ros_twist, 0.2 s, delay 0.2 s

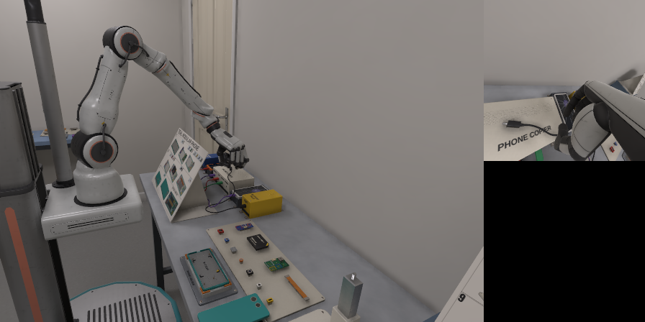R 601 68 120, 2 -3 -100, 70 -72 3, 7, tips 24 46 155, 25 87 157, 9 61 105, -14 57 94, -30 55 85. Base. Camera 96 -1029 590, 42 84 -33, 90 -44 4

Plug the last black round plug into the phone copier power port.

twist: {linear: {x: 0.049, y: 0.146, z: 0.010}, angular: {x: -0.02, y: 0.01, z: 0.61}}
gripper: {position: 0.007}
thumb: {thumb_x: 0.000, thumb_y: 0.000, thumb_z: 0.000}
index: {index_x: 0.000, index_y: 0.000, index_z: 0.000}
middle: {middle_x: 0.000, middle_y: 0.000, middle_z: 0.000}
ring: {ring_x: 0.000, ring_y: 0.000, ring_z: 0.000}
little: {little_x: 0.000, little_y: 0.000, little_z: 0.000}
cmd_vel: {linear: {x: 0.000, y: 0.000}, angular: {z: 0.00}}
